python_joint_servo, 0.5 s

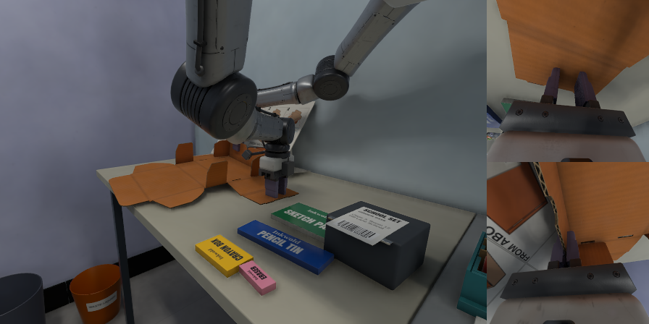R joints 44 24 -45 54 42 -74 -154, 632 -286 89, 13 0 -99, 14 99 2, 3. L joints 30 -12 -78 62 28 -81 74, 339 -167 15, 0 0 -100, 3 -100 0, 28. Torso joints 497. Base. Camera -85 368 260, 70 -67 -23, -69 -72 1
right.servo_j([0.760, 0.412, -0.790, 0.949, 0.738, -1.286, -2.692])
right.gripper.move(0.003)
left.servo_j([0.526, -0.208, -1.363, 1.076, 0.480, -1.411, 1.287])
left.gripper.move(0.028)
torso.move(0.497)
base.move(0.000, 0.000, 0.000)

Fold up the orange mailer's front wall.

right.servo_j([0.774, 0.407, -0.803, 0.918, 0.733, -1.306, -2.718])
right.gripper.move(0.000)
left.servo_j([0.524, -0.226, -1.385, 1.034, 0.484, -1.379, 1.306])
left.gripper.move(0.030)
torso.move(0.496)
